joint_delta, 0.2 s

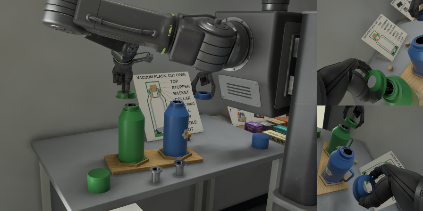R joints 95 66 -104 141 51 -61 60, 407 -159 238, 0 -1 -100, 91 43 0, 53, tips 13 8 105, 20 74 106, 5 74 105, -8 35 47, -19 35 43. L joints 113 53 -120 122 66 -45 50, 491 141 259, 1 0 -100, -86 50 -1, 53, tips 13 -8 105, 20 -73 106, 5 -74 105, -8 -35 48, -18 -35 43. Torso joints 753. Base. Camera -402 738 501, 74 -62 -26, -63 -77 3

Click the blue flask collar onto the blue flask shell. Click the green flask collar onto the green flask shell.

R522333522451551514486485t501520498i499489500m500490498r500500500l500500500 L493508493548453487555485t501482498i499508500m500511499r500501501l500500500 T498 B500500500
